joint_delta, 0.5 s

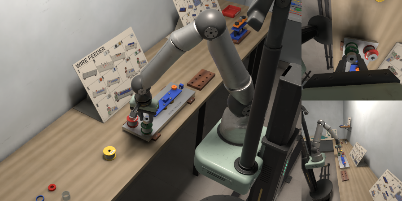R joints -48 20 -17 127 -12 39 116, 385 160 105, 6 -23 -97, 96 26 0, 32. Torso joints 501. Base. Camera -342 1155 1201, 45 -63 -63, -82 -58 0

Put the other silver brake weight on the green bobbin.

R502516501504502480502468
